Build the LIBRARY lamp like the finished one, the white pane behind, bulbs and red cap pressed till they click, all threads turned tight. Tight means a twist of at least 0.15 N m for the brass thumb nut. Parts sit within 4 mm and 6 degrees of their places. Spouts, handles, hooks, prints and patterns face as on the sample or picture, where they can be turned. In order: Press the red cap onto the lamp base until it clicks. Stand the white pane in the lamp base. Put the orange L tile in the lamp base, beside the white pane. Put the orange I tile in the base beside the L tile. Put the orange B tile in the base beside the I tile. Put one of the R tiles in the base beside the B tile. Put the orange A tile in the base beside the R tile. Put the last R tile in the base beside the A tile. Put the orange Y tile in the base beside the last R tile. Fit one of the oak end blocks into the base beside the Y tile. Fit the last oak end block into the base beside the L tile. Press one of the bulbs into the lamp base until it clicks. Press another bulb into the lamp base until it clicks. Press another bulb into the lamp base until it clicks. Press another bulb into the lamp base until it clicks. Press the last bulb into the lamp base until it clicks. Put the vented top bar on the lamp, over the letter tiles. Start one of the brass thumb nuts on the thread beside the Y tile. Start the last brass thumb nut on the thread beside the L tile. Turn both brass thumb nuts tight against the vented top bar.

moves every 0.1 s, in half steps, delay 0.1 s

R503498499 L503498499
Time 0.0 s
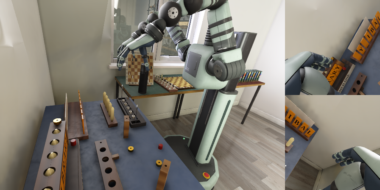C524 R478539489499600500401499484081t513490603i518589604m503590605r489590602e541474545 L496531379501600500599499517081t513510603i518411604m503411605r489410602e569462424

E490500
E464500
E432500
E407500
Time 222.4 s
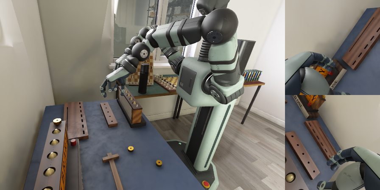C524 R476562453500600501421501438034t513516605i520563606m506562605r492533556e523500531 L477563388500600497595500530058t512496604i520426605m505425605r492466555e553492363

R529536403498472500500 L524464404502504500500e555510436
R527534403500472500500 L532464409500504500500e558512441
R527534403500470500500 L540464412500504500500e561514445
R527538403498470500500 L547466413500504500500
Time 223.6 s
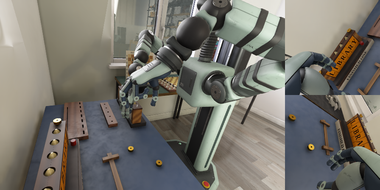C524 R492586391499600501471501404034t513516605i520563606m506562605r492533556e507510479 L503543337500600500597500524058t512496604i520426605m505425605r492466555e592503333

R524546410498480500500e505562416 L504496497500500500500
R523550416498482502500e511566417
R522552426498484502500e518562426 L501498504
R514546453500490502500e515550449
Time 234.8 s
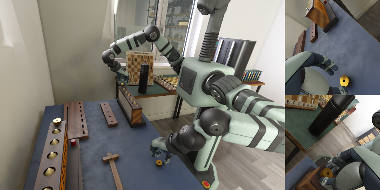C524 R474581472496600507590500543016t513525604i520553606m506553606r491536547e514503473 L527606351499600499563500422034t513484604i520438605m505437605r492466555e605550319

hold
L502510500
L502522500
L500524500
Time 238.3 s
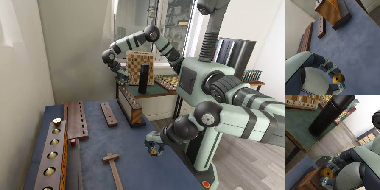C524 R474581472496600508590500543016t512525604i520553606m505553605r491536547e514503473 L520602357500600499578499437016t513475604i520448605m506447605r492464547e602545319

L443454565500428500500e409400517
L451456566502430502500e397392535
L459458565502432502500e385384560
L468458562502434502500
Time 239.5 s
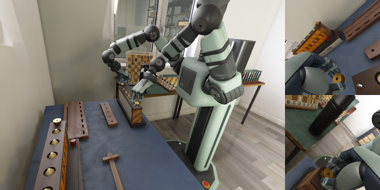C524 R474581472496600507590500543016t512525604i520553606m505553605r491536547e514503473 L502577404500600498567502574016t513475604i520448605m506447605r492464547e551487384

L504512529500482500500e497504554
L503518506e493506519
L502512498e494504503
hold
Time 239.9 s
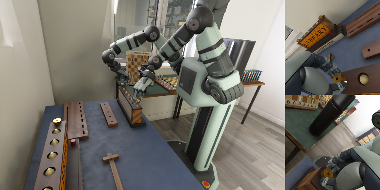C524 R474581472496600507590500543016t512525604i520553606m505553605r491536547e514503473 L503578410500600497557502582016t513475604i520448605m506447605r492464547e551487398

hold
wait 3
L502500498
hold
hold
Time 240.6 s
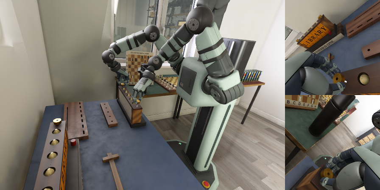C524 R474581472496600507590500543016t512525604i520553606m505553605r491536547e514503473 L503579409500600497558502582016t513475604i520448605m506447605r492464547e550487398

Rt503513496i499490496
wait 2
L502502498
L502506496t502487496m499507497r500499499
L502510498
L502510500
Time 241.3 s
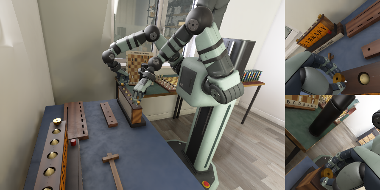C524 R474581472496600507590500543016t512525604i520552605m505553605r491536547e514503473 L503580409500600497558502582016t513475604i520448605m505447605r492464547e550487397

L502512500
L502512500
hold
hold
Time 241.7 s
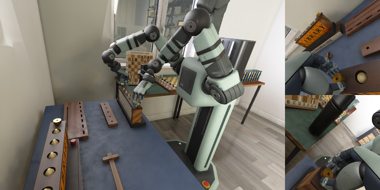C524 R474581472496600507590500543016t512525604i520552605m505553605r491536547e514503473 L503583409500600497558502582015t514475604i520448605m505447605r492463546e548488398

hold
R502500502492520499500t503516495m500494497 L500500500502520498500t501485495i498508497m500508497
R501502504484546496500t504520494i498488496m500492497 L500500502502546498500t501481494i498510497m500510496
R501502504486572498500t504520493 L500500502502572498500t501480493
R502500502494590499500 L502500502500590498500
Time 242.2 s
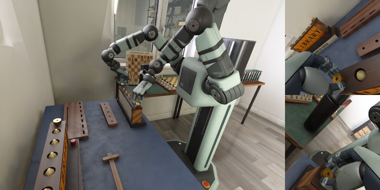C524 R474581472498600502596501528015t512525604i520552605m505553605r491536547e511502482 L503583409501600498570501571015t514475604i520448605m505447605r492463546e550487394

R502500500500600500500t504520493 L502500500500598500500e518508379
R502502502500602500500 L502500500500600500500
R504500501500600500500 L502500500500600500500
R504500501500598500500 L502500500500598500500
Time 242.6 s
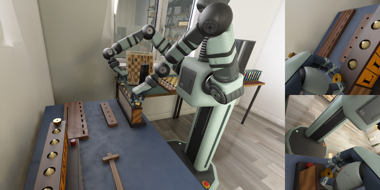C524 R474581472498600500595502468015t512525604i521552605m505553605r491536547e511501503 L503583409501600499598499518015t513475604i520449605m505447605r492463546e554488370

R502500500500600500500 L502500500500598500500
R502500502500602500500 L502500500500600500500
R502500502500600500500e548484567 L502500500500602502500e504560438
R502502500500600500500 L502500500500604502500
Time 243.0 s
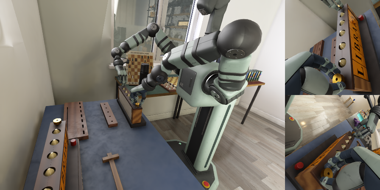C524 R475581473499600501539501408015t513525604i521552605m505553605r491536547e519497519 L503583410502600499580498440015t513475604i520449605m505448605r492463546e559501345

R502502500500600500500 L502500500500602502500
R502500500500600500500 L502500498500602500500
R502500500500602500500 L500500498500602500500
R502500500500602500500 L500500500500602500500
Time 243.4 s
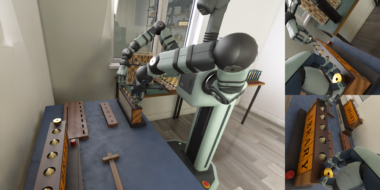C524 R475581473499600501475501403015t513525604i521552605m505553605r491536547e530493529 L503582410500600500526499403015t514475604i520449605m505448605r492463546e555506343

R502500500500600500500 L502500498500600502500
R500500500500600500500 L502500498500600502500t499480493m500509496
R500500500500602500500 L500500500498602500500
R500500500500602500500 L500500500498602500500
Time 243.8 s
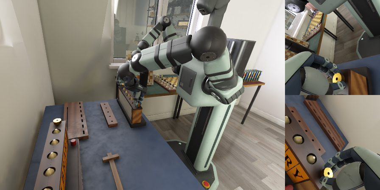C524 R475581472499600500411500455014t513526604i521552605m505553605r491536547e535484518 L503583409500600500445501417015t514475604i520448605m505447605r492463546e544503359

R500502500500602500500t501517495 L500500500500600502500
R500500502500600500500t500515495i497489496m501494497 L500500500500598502500
R500500502500584500500t500517494i497488495m500493497 L500500500498582500500
R502500502500562500500t501520493i497487495 L500500500498560500500
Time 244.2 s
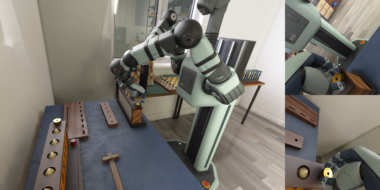C524 R474581472499600501404499527015t514525604i521552605m505552605r491536547e537480489 L503583409501600501403501476015t513475604i520448605m505447605r492463546e537499385

R502500500500534500500 L502500500498534502500
R502500500500512500500
hold
hold
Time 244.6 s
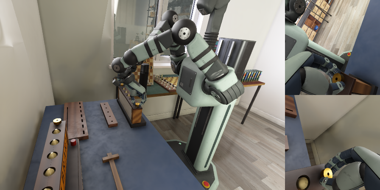C524 R474581472499600501416499554015t513524604i520552605m504552605r491536547e537482480 L503583409501600499400501505015t513475604i520448605m505447605r492463546e538497397

Rt501512497i499493498m500496499 Lt500490497i499506498m500506498
R502500502500498500500t500501500i500499500m500499500 L502500500500498500500t500499500i500501500m500501500
R502500502500496500500t500499500i500501500m500501500 Lt500501500i500499500m500499500
R502500500498492500500 L500500500500494500500
R502500500498478500500t500500499i500501500m500501500 L500500500500478500500i500499500m500499500
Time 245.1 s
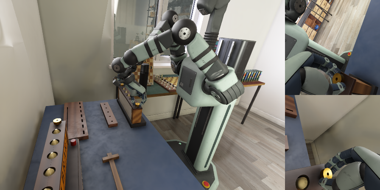C524 R474581472499600501415498553018t513523605i520553605m504552605r491536547e537482480 L503583409501600499400501504018t513476605i520447606m505446605r492463546e538497397

R502500500500460500500t500499500m500502500 L502500500500460500500t500501500i500499500m500499500
R502500498500432500500t500496500i500504500m500505500 L502500500500432500500t500504500i500496500m500496500
R502498500500410500500t499494500i499508500m500507500r500499504 L502500500500410502500t500507500i499491499m500493499r500501504
R502498500500402500500t500496500i500506500 L502498500500402502500t500505500m500495500e521510384
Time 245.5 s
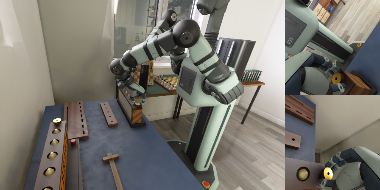C524 R474581472499600501401499517024t513520605i520556605m504556605r491536547e537480489 L503583409501600499406501465023t513479604i520444606m505442605r492463546e537499385

R504498501500400500500i500503500m501503500r500499504 L504498502502402500500i500496500m500498500r500501504
R504498501500398500500r501499504 L504498502502400500500i501500500r500501504
R502498500500398502500r501499504 L502498500500398500500r500501504
R502500500500396502500m500501500r500499504 L502498498500398500500i500501500r500501504
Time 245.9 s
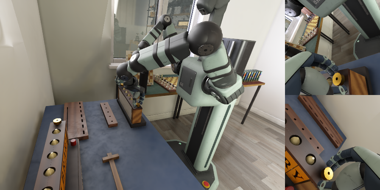C524 R475581473500600501411500454031t513517605i520561605m505560605r491535552e535484517 L503583410501600500446500416032t513482604i520438605m505439605r492465551e544501361

R502500502500396502500 L502498500500398500500
R502500502500396500500r500500501 L500498500500398500500
R502498502500396500500t500501500 L500500500500396500500
R502498500500396502500 L500500500502396500500
